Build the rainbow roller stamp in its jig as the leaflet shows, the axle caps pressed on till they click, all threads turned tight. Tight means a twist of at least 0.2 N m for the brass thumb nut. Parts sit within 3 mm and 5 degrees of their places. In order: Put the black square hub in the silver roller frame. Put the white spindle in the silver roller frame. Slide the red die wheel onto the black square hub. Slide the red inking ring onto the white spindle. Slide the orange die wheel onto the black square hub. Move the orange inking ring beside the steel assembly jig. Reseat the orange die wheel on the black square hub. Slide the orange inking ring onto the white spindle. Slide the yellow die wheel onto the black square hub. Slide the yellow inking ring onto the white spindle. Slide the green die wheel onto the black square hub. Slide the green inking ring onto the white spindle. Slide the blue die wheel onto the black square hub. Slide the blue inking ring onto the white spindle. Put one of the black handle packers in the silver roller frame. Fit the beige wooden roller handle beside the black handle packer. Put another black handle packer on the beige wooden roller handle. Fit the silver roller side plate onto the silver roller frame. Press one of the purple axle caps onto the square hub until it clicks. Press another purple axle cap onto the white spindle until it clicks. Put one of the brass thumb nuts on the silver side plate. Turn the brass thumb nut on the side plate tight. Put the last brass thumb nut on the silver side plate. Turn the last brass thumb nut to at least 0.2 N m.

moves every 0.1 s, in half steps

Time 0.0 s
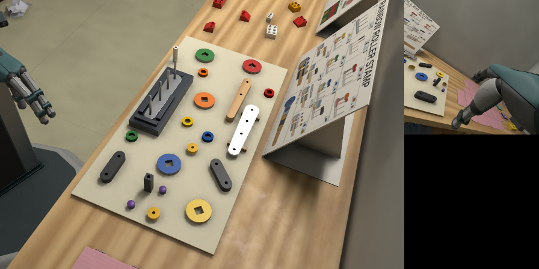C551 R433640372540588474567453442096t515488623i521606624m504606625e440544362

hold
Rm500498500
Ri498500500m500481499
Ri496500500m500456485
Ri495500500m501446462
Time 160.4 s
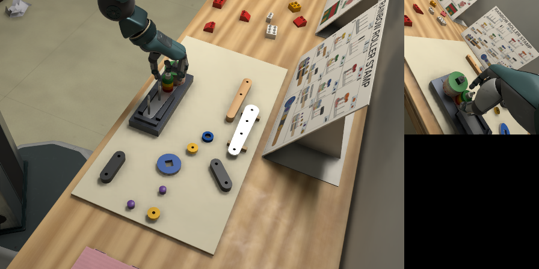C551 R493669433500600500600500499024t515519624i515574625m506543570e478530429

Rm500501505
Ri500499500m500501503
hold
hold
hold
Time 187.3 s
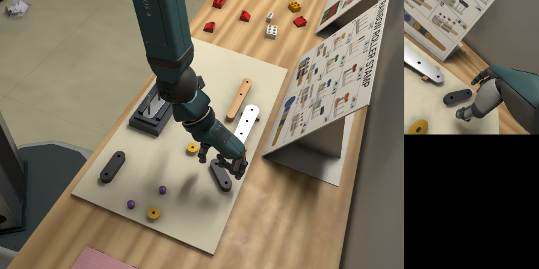C551 R525675370500600500590500457047t515504624i515589625m507543574e471540393

R500510504
R503522510
R503532508500500500500
R500536504
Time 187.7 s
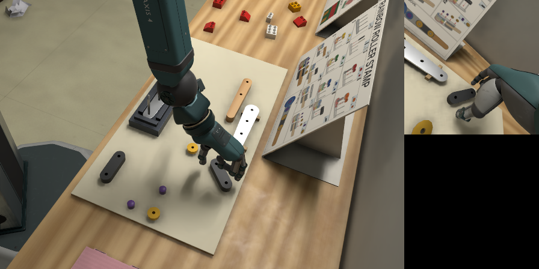C551 R526679371500600500590500457047t515504624i515589625m507543574e471544393

R492526499
R485514494500502500500
R478504489500504500500
R472502489500506500500
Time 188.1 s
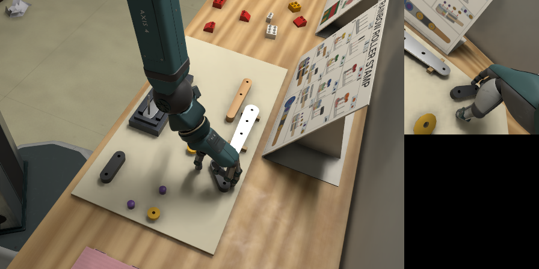C551 R523683370500600500590501456047t515504624i515589625m507543574e471547392

R472500489
R471500492500504500500
R469500496500504500500
R470500499
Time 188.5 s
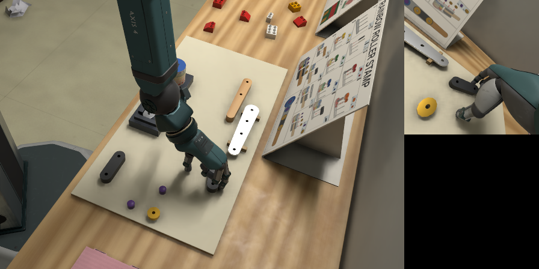C551 R517683369500600500588500453047t515504624i515589625m507543574e470545390

R471500501500502500500
R473500504500502500500
R476500505
R483500504
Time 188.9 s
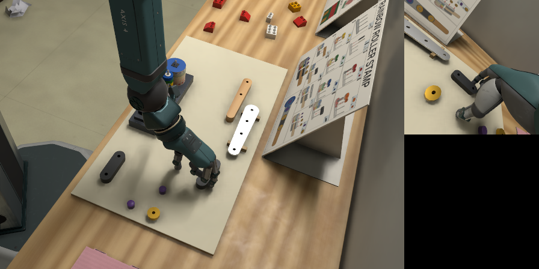C551 R511683370500600500587500452047t515504624i515589625m507543574e469544389

R490500503
hold
R502496501
R504494500
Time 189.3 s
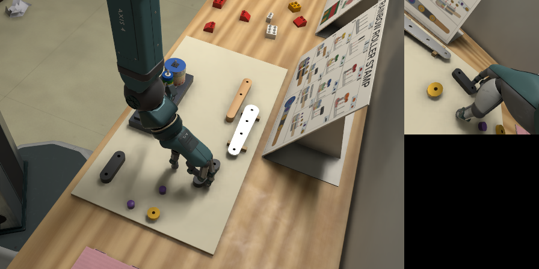C551 R510683370500600500587500451047t515504624i515589625m507543574e469543389

hold
hold
hold
R500490500
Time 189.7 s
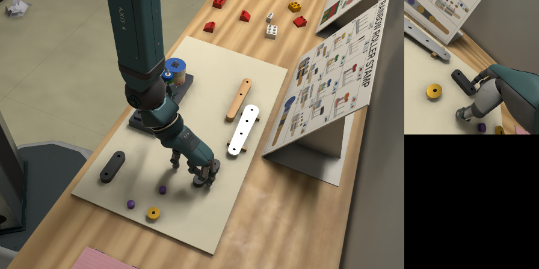C551 R511682370500600500587500452047t515504624i515589625m507543574e469543389

R503482499500502500500
R507474499503506497500
R513470499509512495500t500506500i500494500
R520474499512518492500t500512500i500488500
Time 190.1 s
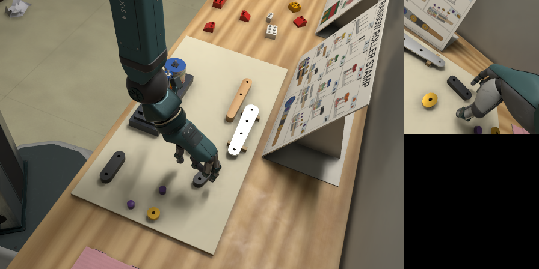C551 R513676370503600504584500446042t515507624i515586625m507543574e469538389

R522482500515522491500t500512500i500488500
R520488499512518492500t500501500i500499500
R513492499509514493500t500505500i500495500m500500498
R507496499t500502500i500497500m499500500
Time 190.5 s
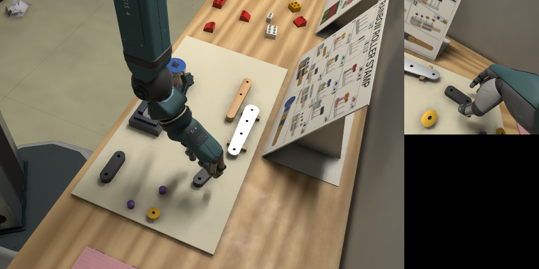C551 R517674370509599511577500436030t515516624i515577626m506543573e469537390

Rt500503500m500500501
Rt500502500i500497500m500500501
Rt501506499i501493499m500500498
Rt500501500i500501500m500501500
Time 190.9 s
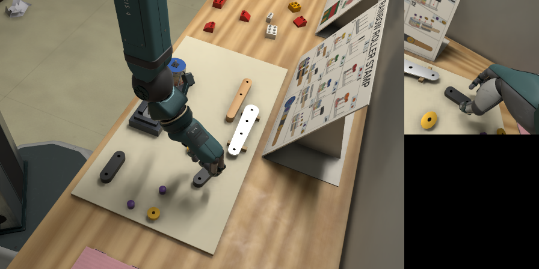C551 R517674370509599511577500436022t515520624i516571625m506543573e469537390

Ri500503500m500500501
hold
hold
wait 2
R501508503
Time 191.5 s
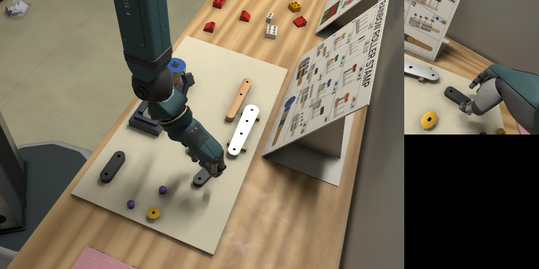C551 R517674370509599511577500436026t515518624i515575625m506543574e469537389

R505518504
R507526505
R508532507500498500500t500506500i500495500
R507528509
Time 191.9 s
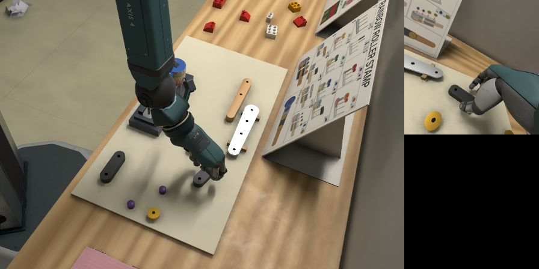C551 R518680371509599512578500437022t515521624i516573625m506543574e470542390

R503522508t500505500i500495500
R503510503t500504500i500495500
Rt500504500i500495500
Rt500504500i500495500
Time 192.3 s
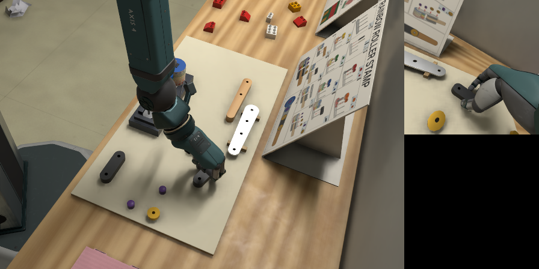C551 R519682372509599512578500437014t515526625i516567625m506543574e470545391

Rt500505500i500495500
Rt500500499i500495500
R500500500t500503499i500497499m500500499
Rt501508498i501493498m500500497
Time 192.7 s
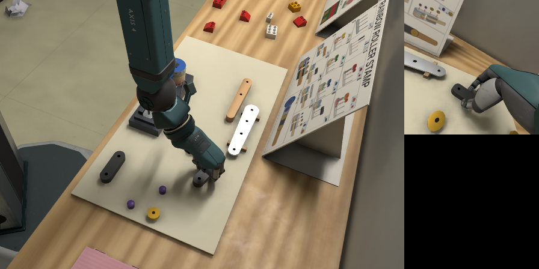C551 R519682372509599512578500437012t515527624i516565626m506543574e470545391

Rt501512497i501491497
Rm500500497
Ri501490497m500500497
Rm500500497
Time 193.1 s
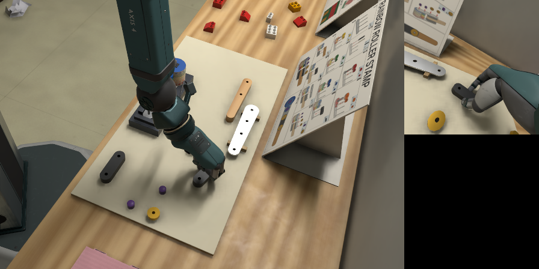C551 R519682372509599512578500437010t515529624i515565625m506543570e470545391

Rm500500497
R500498500
R500488500m500500497
R499476502
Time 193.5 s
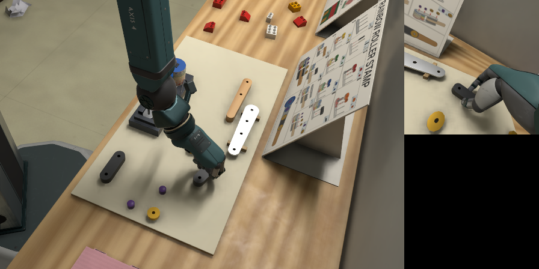C551 R519680372510599512578500437010t515528624i515565625m507544566e470544391

R496460505500498500500m500500497
R490448513
R475450535500496500500
R460460557500492500500m500501498
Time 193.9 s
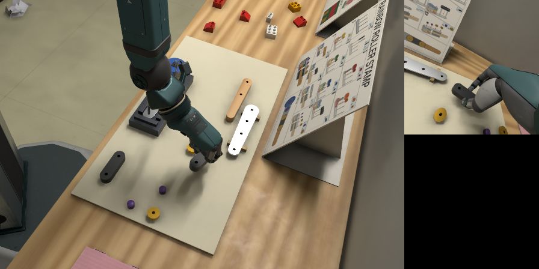C551 R515671377510599512579500439010t515529624i515565625m507544564e470534392

R449468572500490500500
R444470579502490501500
R441472582502488501500
R440472584500486500500
